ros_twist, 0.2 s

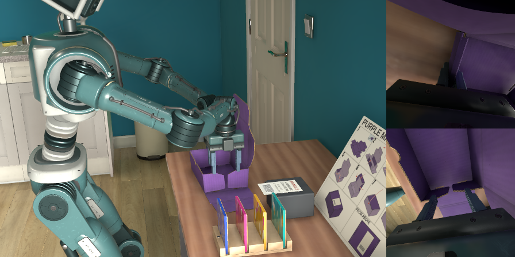R 465 -90 840, -1 1 -100, 100 3 -1, 67. L 452 120 787, 0 -1 -100, 6 -100 1, 11. Base. Camera 152 -1653 1520, 13 94 -32, 99 -15 -5

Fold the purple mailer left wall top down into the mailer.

right_twist: {linear: {x: 0.000, y: 0.000, z: 0.000}, angular: {x: 0.00, y: 0.00, z: 0.00}}
right_gripper: {position: 0.069}
left_twist: {linear: {x: -0.004, y: 0.003, z: -0.052}, angular: {x: 0.02, y: 0.04, z: 0.00}}
left_gripper: {position: 0.006}
cmd_vel: {linear: {x: 0.000, y: 0.000}, angular: {z: 0.00}}
